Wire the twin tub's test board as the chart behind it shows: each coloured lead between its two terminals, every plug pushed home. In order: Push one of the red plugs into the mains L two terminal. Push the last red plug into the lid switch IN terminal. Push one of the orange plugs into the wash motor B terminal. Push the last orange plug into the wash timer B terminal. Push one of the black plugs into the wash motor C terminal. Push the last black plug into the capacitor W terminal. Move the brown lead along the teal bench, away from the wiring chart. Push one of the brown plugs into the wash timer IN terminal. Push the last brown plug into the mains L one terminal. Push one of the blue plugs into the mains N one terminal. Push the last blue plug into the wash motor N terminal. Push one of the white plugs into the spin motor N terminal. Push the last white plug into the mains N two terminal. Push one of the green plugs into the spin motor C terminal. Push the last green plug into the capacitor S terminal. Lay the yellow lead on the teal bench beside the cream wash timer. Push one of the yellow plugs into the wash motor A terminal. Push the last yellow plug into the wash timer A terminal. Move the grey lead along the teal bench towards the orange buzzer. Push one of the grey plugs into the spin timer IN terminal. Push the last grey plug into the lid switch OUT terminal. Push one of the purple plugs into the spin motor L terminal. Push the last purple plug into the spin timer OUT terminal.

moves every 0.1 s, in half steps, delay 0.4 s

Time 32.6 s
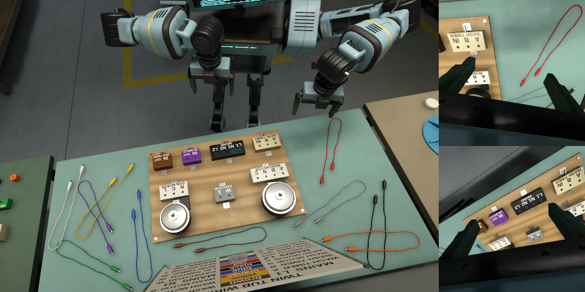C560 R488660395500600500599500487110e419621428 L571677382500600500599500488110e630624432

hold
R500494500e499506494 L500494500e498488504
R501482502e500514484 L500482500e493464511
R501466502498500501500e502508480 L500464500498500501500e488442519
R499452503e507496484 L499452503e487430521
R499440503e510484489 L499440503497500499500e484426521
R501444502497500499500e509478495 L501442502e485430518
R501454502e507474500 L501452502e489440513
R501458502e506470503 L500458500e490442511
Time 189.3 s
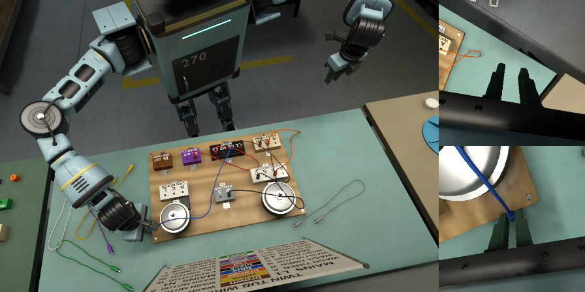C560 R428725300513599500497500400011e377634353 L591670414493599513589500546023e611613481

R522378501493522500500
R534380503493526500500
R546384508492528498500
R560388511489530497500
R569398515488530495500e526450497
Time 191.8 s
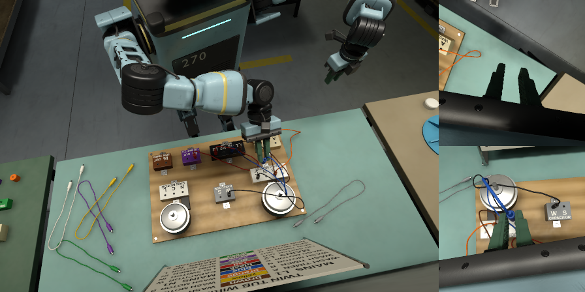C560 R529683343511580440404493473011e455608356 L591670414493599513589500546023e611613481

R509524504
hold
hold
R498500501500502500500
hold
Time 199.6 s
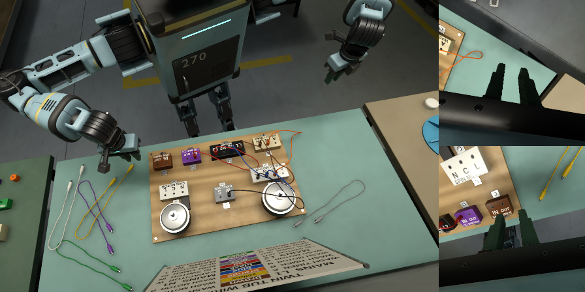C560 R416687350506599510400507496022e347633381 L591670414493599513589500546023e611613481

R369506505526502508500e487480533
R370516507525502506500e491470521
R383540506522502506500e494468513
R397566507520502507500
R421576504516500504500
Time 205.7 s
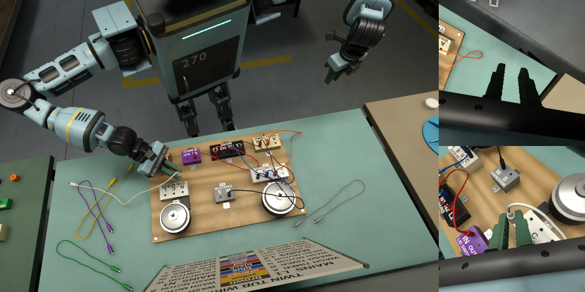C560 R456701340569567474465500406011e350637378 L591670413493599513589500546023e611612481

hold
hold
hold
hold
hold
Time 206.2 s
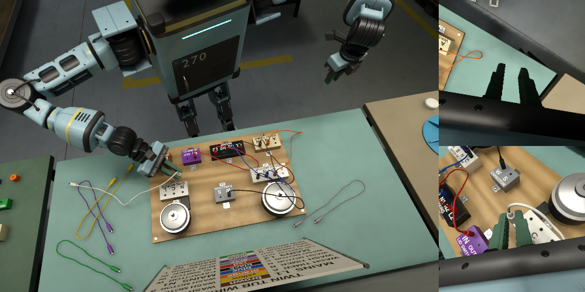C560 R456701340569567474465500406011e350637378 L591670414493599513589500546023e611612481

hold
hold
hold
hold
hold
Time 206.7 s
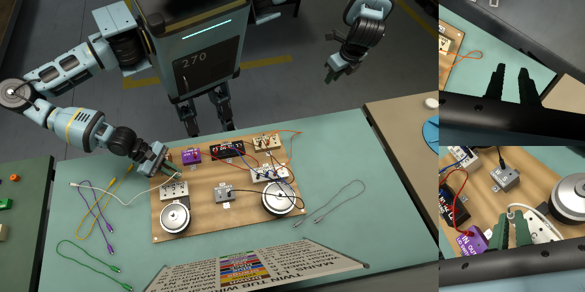C560 R456701340569567474465500406011e350637378 L591670414493599513589500546023e611612481

R500504477499500498500
R499510454498500497500
R500524456497500495500
R498538469
R500542484498500497500
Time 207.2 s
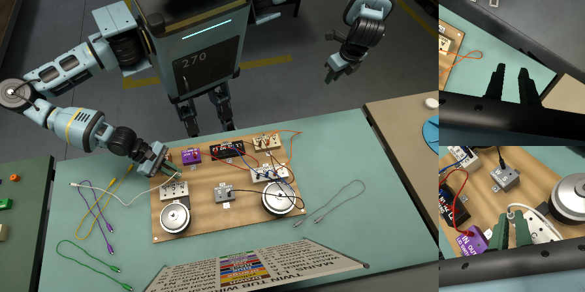C560 R456701339569567474465500406011e350637378 L591670414493599513589500546023e611612481

R499536494e513504486
R500528500e509498488
R500522500e508502491
R500522500
R498520501
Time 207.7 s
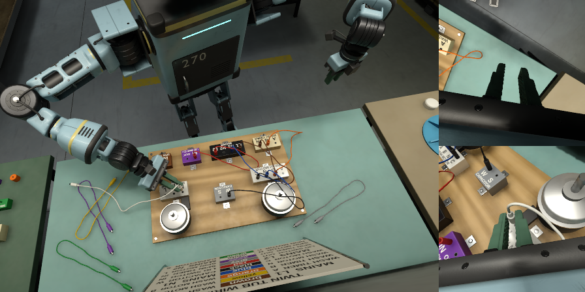C560 R456709331572564473465499406011e353638374 L591670413493599513589500546023e611612481

hold
R500510500
hold
hold
R498512501
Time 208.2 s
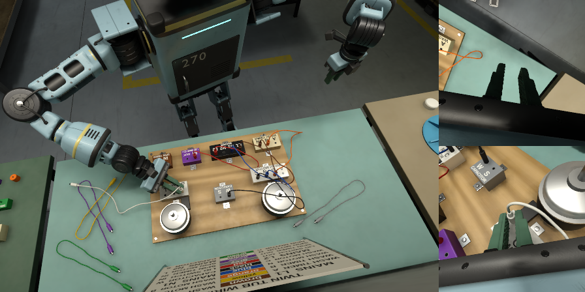C560 R456714331572563472465499406011e355639371 L591670414493599513589500546023e611612481

R497518499
R497524499
R497528499
hold
R497520499
hold
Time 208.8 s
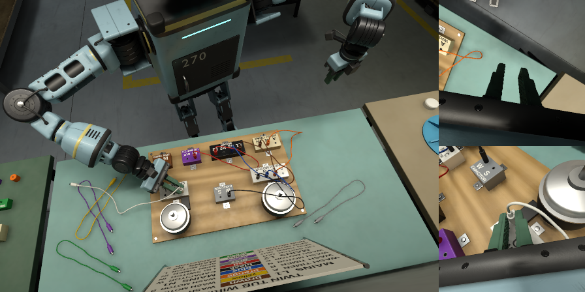C560 R456714331573563472465499406011e355640371 L591670414493599513589500546023e611612481

hold
R497510499
R498502501502500508510
R498502501501500506507
R502496499
hold
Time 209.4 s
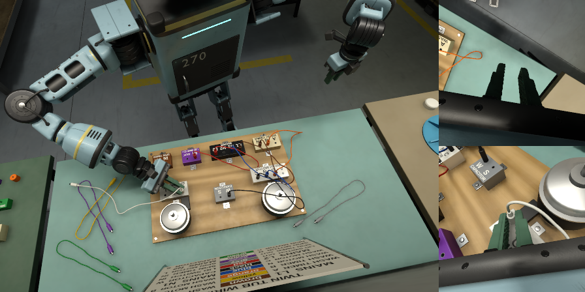C560 R456715331574562472465499406011e355641371 L591671414493599513589500546023e611612481

R497496502
R482482506
R465464511
R450444518500502500500
R443434522500500500504
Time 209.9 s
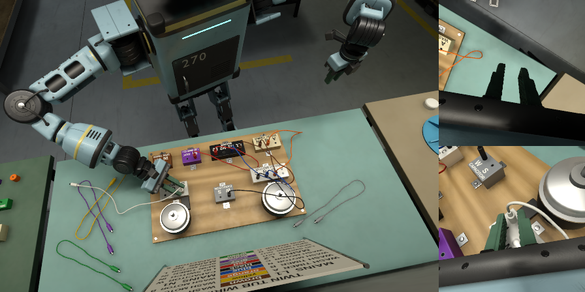C560 R456715331572564472465499406018e356640371 L591670414493599513589500546023e611612481

R441420518501498506500
R442410511504496514500
R426418508505494525500
R403440508508492537500
R382462508509490548500
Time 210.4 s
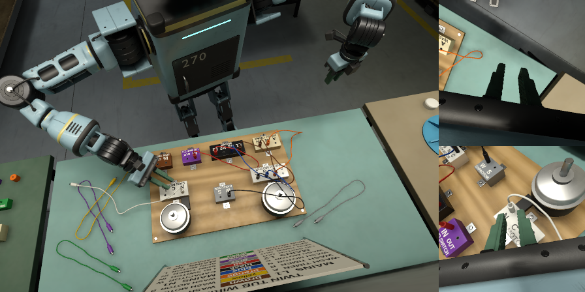C560 R447706333571564472464498407018e346637385 L591670413493599513589500546023e611612481

R372478507511488554500
R367488506513488557500
R366490504515488558500
R367490506516488555500
R370490507517488553500e501496495
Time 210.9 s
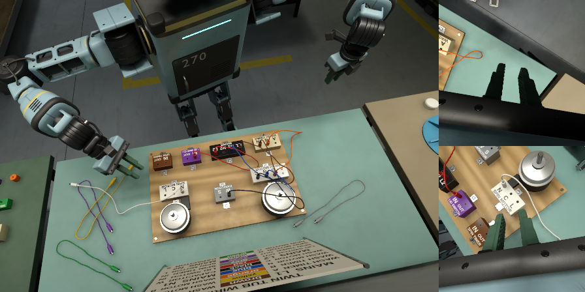C560 R423686337553582479471494405022e338637402 L591670414493599513589500546023e611612481

R382490504514490543500
R400492503510492533500
R420496502508496521500
R443496501 L500500500
R465498500500500504500
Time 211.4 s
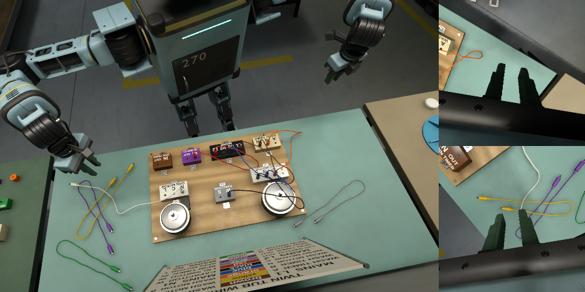C560 R388682339509599495485497401022e337635404 L591670414493599513589500546023e611612481

hold
hold
hold
B498499500
B489497500
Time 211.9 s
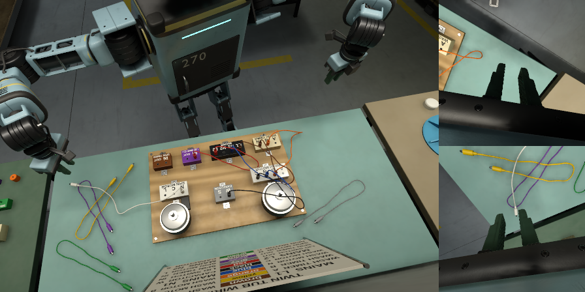C560 R369681340494600501490500401022e336634407 L591670414493599513589500546023e611612481

B474495500
B459492500
B449490500
B445489500
R498500501 B448490500
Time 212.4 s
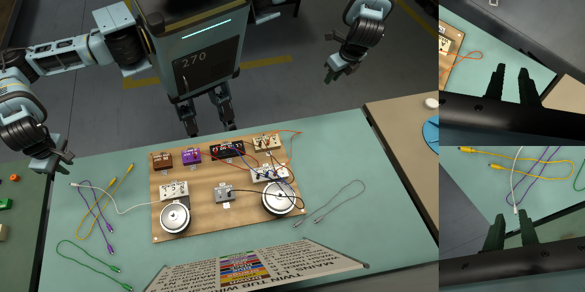C560 R368681341493600501490500401022e335634408 L590671414492599514589500546023e610612483

B457491501
B470494501
B486497500
hold
hold
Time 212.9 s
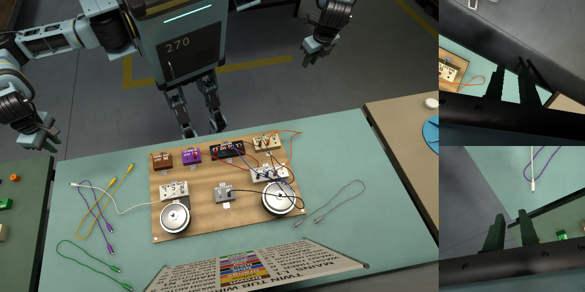C560 R351681363493600500489500401022e319634429 L573670436493599513589500546023e594612503

hold
hold
hold
hold
hold
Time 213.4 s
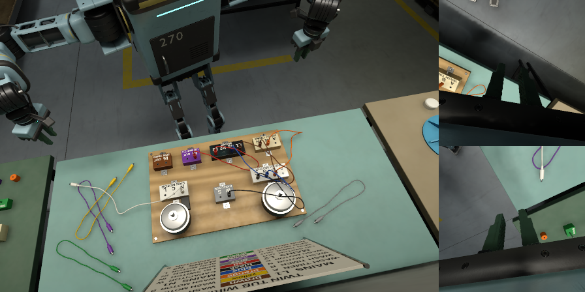C560 R347681368493600501490500401022e314634435 L569670441493599513589500546023e588612510

hold
hold
R503518485
R506538466501500502500
R511558447503504517500
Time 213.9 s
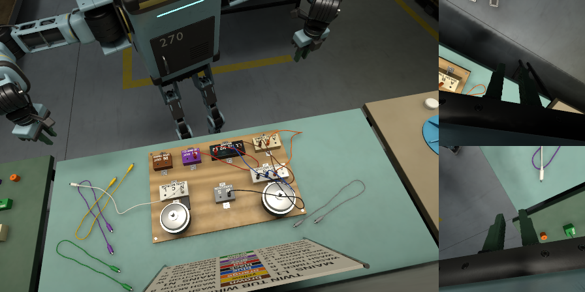C560 R347681368493600501490500401022e314634435 L569670442493599513589500546023e588612510

R512570437506508534500
R513576435509510548500
R511574436508510553500
R511568443505508548500
R507558457502506536500
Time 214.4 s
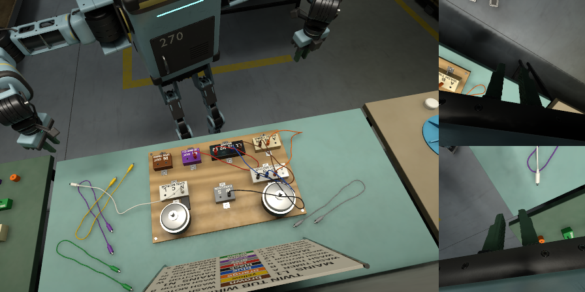C560 R348688362488599502488500401022e316634428 L569670442493599513589500546023e588612510

R504544467500504521500
R505534476501502509500
R504518486
hold
hold
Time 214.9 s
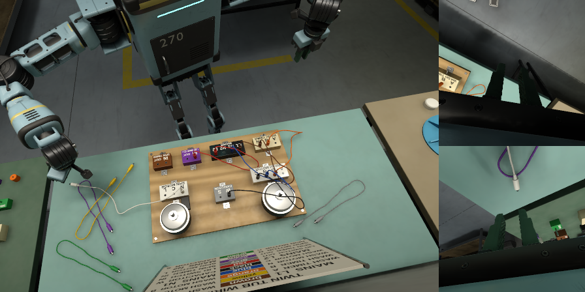C560 R350706346451586510480501402022e333638399 L569670441493599514589500546023e588612510

hold
hold
hold
hold
hold
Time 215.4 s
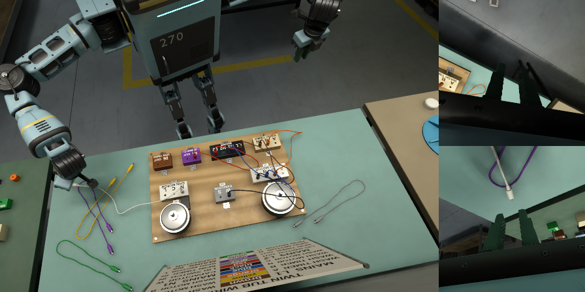C560 R351711343448584511479500402022e337640395 L569670442493599513589500546023e588612510

R492520502501500506500
R484540505504500514500
R481552504505500520500e526514478
R483554503503500521500
R487548501502500515500
R492544502502500508500
R498530501
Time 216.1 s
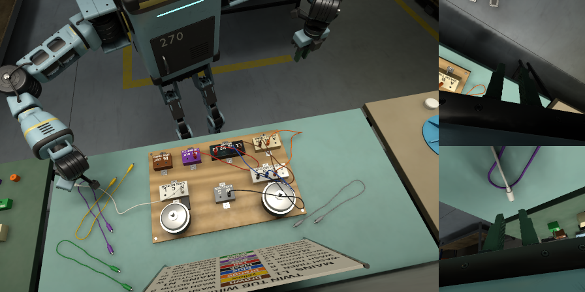C560 R349715344444582512479500402022e338641394 L569670442493599513589500546023e588612510

R500520500
R500510500
hold
hold
R500504500500500500477
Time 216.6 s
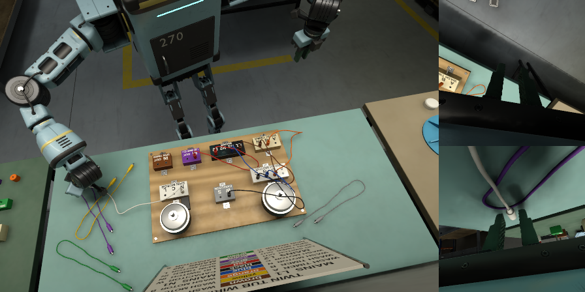C560 R347727344435574514479500402022e344646389 L569670442493599513589500546023e588612510

hold
hold
hold
hold
hold
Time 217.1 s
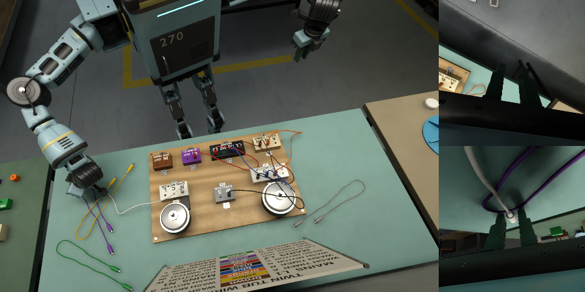C560 R347728344434574514479500402013e345646389 L569670442493599513589500546023e588612510

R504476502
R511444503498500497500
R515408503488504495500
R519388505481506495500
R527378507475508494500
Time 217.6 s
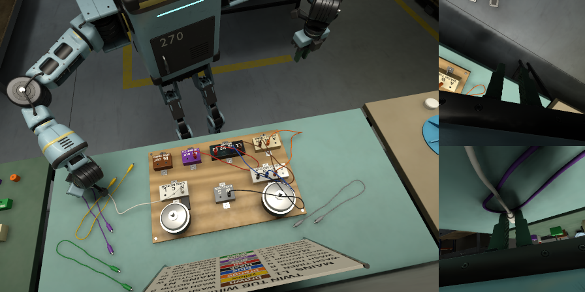C560 R347728344434574514479500402011e345646389 L569670442493599513589500546023e588612509

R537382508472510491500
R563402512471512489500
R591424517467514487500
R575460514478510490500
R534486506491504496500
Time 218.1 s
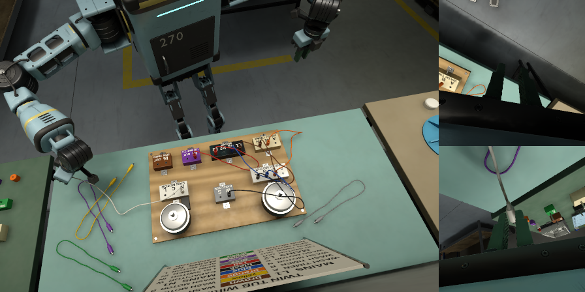C560 R352701345439579504475486404009e336638396 L569670442493599513589500546023e588612510

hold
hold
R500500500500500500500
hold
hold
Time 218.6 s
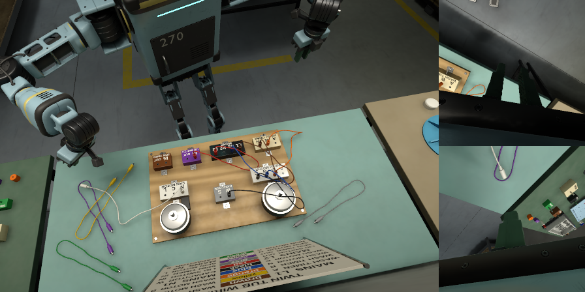C560 R367687348445583493466470411000e335635397 L569670442493599514589500546023e588612510

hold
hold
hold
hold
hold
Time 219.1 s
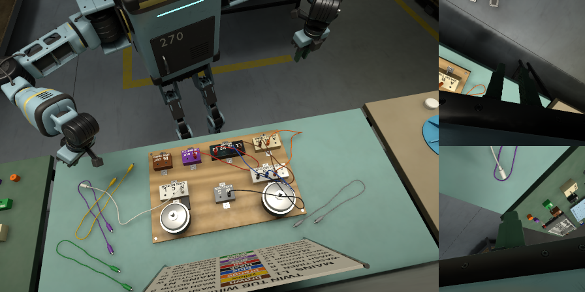C560 R367687348445583493466470411000e335635397 L569670442493599513589500546023e588612510

R493524492500500500523
R488548484503498501500
R485564479518490499500
R485568479535482496500
R489564481539480496500
R491556484536482495500
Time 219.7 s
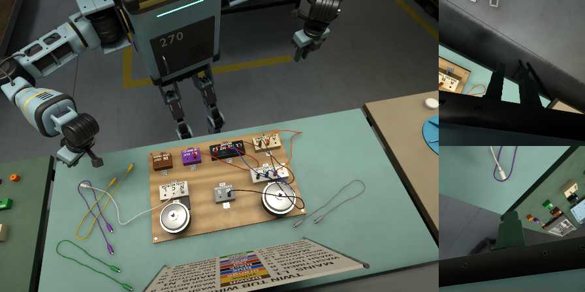C560 R367689347445583493466470411000e335635397 L569670442493599513589500546023e588612510

R493548488523488496500
R495536491
R496520498
hold
R500502500500500500500
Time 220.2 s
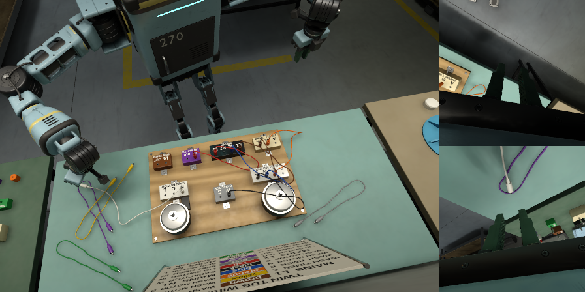C560 R363706342447584509478497402023e341640391 L569670442493599513589500546023e588612510

hold
R500500500
R498502501
R489518502501502506500
R480536505504506514500
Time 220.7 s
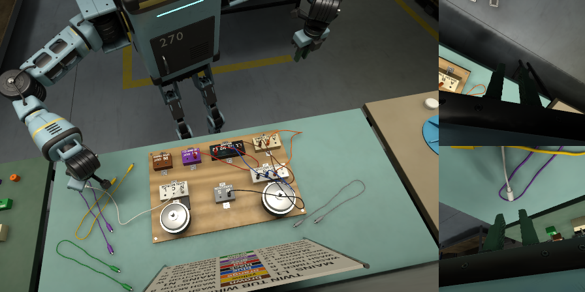C560 R362711341448585511480500402023e342641390 L569670442493599513589500546023e588612510

R475550505505508520500
R477554504504508523500
R483550503503504517500
R492542502501502506500
R497530502
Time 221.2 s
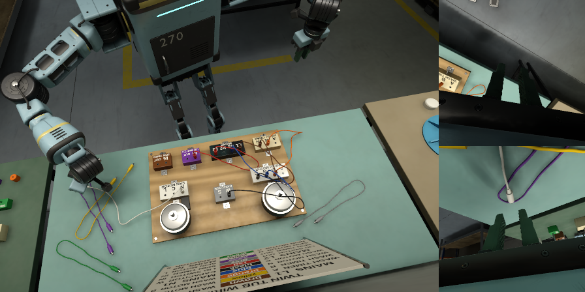C560 R359716342443581514477500403023e344643389 L569670442493599513589500546023e588612510

R500522500500500500500
R500512500
hold
R500508500500500500477
hold
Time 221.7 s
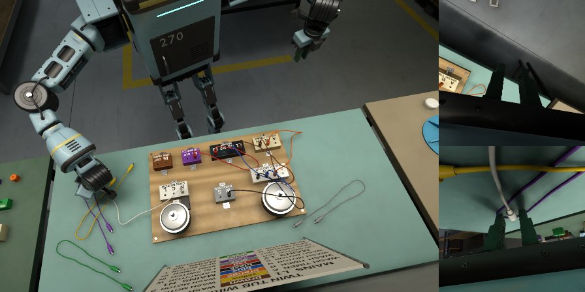C560 R356727343436575517474500403023e350649386 L569670442493599513589500546023e588612510

hold
hold
hold
hold
hold
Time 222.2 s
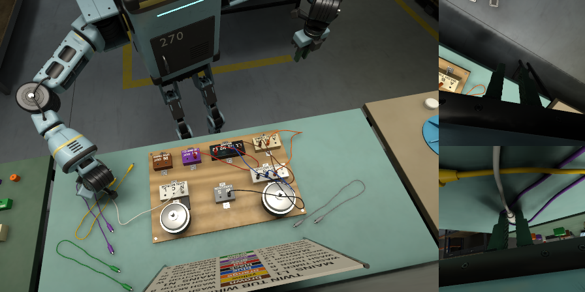C560 R357728343435574519474501404012e351650386 L569670442493599513589500546023e588612509

hold
hold
R502480496e492482502
R508450498495500499500
R514414501488502495500
R520396507481506495500
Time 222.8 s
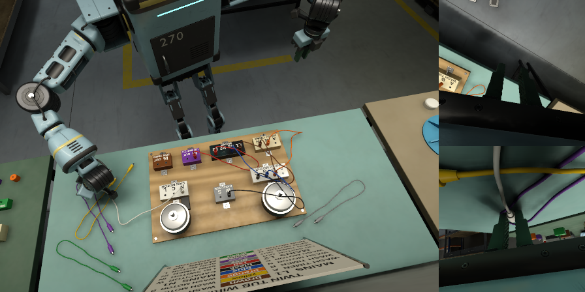C560 R357728343435574519474501404012e351650386 L569670442493599513589500546023e588612509

R525384506475508494500
R530386508473510493500
R553396511471512489500
R577418517467512487500
R601448522466512485500
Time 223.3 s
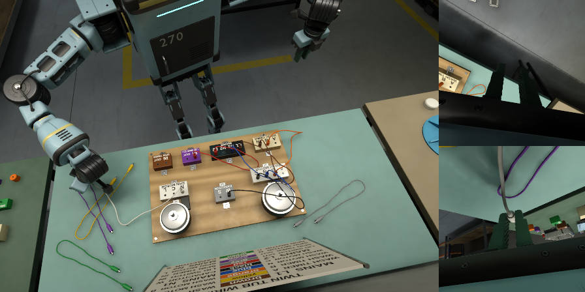C560 R360712343437577512472493404011e344642389 L569670442493599513589500546023e588612510

R616476525465514483500
R622494526464516482500e541498467
R623502528464518477500e549500465
R624502530464518474500e553504464
R624502530463518473500e561496462
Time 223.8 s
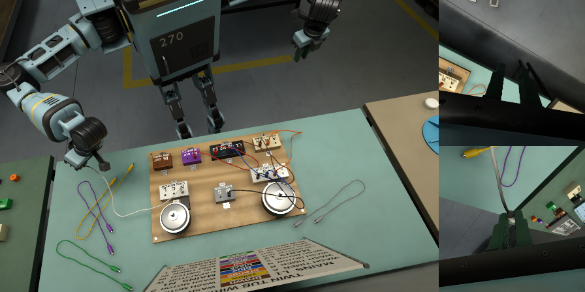C560 R377688347447584494461469413011e341636391 L569670442493599513589500546023e588612510

R625502527462518471500e569488460
R625502527466518469500e577486462
R627502528466518466500e587480463
R625500527468518465500e593484469
R623504528471516466500e598494473
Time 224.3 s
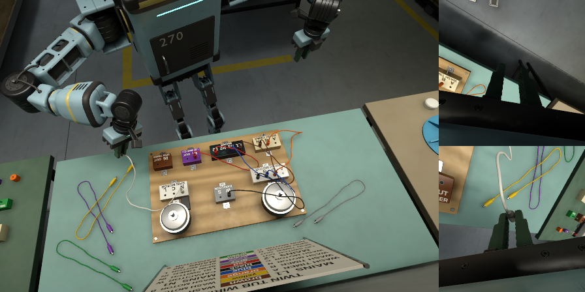C560 R410687355462588471440453435011e354636382 L569670442493599513589500546023e588612510

R625500527472514463500e604492479
R626502529474514464500e609500485
R625502527479514464500e610498494
R625500527479512464500e613494504
R625502527480510465500e611506512
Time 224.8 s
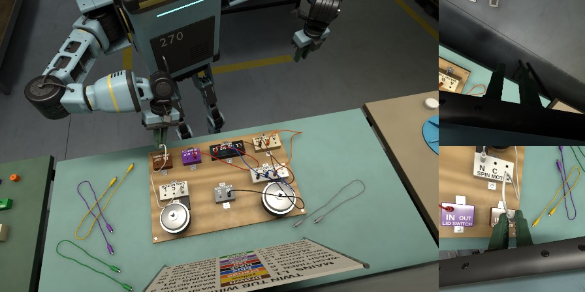C560 R443687362482584449418459460011e379632373 L569670442493599513589500546023e588612510

R621514529484508468500e608514518
R613526527487508470500e602510524
R593540520490506476500e584520525
R572546516491504480500e562532524
R550546510495502487500
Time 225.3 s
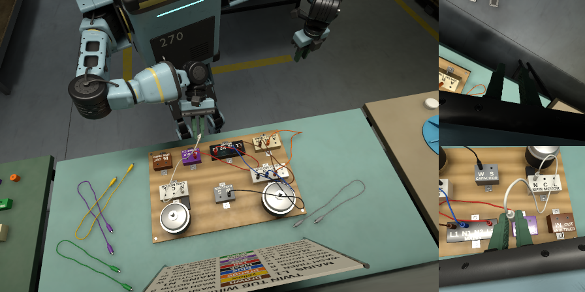C560 R477688370501575433404481477011e409632372 L569670442493599513589500546023e588612509

R532536507
R515522503
hold
hold
hold
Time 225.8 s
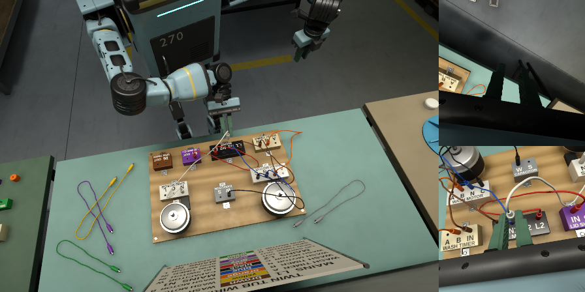C560 R500698375512567427401500484011e430638378 L569670442493599513589500546023e588612510

hold
R480506493
R460514486503500501500
R459530485
R471544489504500502500
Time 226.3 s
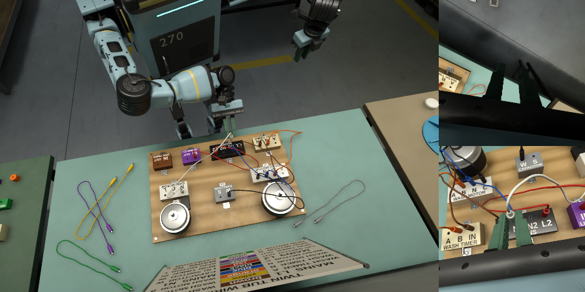C560 R502700375512567427401500483011e431640379 L569670442493599513589500546023e588612510

R486544496
R497534499
R500526500
R499518498
R501508495
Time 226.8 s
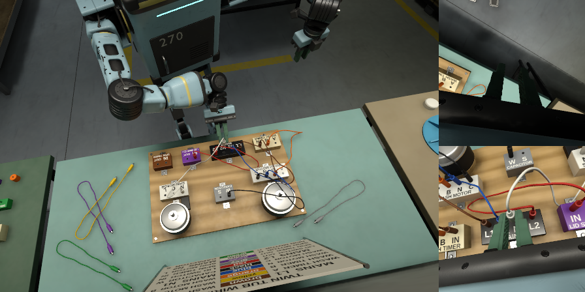C560 R494706373512569428401500483011e425643377 L569670442493599513589500546023e588612510

R503504489
R503500489
R501500490
R501502495
R501506497
